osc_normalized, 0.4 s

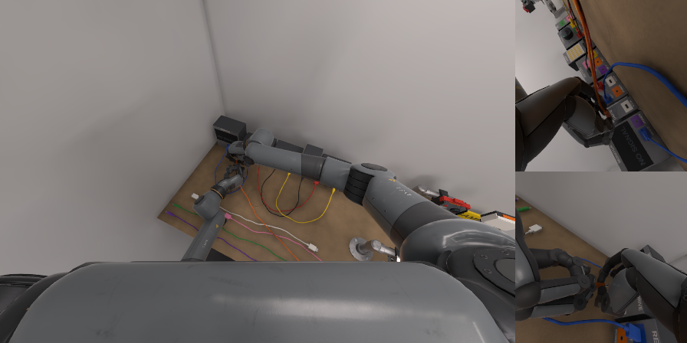R 578 96 896, 1 6 -100, 51 86 6, 0, tips 16 35 107, 25 54 109, 6 45 64, -14 43 57. L 539 102 907, 99 9 -13, -9 100 1, 15, tips 20 -26 124, 25 -68 125, 6 -49 119, -12 -33 68. Base. Head 0 58. Camera 119 0 1547, 53 0 -85, 0 -100 0

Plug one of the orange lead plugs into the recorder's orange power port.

[0.000, 0.000, 0.000, 0.000, 0.000, 0.000, 1.00, 0.000, 0.000, 0.000, 0.000, 0.000, 0.000, 0.000, 0.000, 0.000, 0.000, 0.000, 0.000, 0.068, -0.025, -0.029, -0.001, -0.024, 0.001, 0.67, 0.000, 0.000, 0.000, 0.000, 0.000, 0.000, 0.000, 0.000, 0.000, 0.000, 0.000, 0.000, 0.000, 0.000, 0.000, 0.000, 0.000]
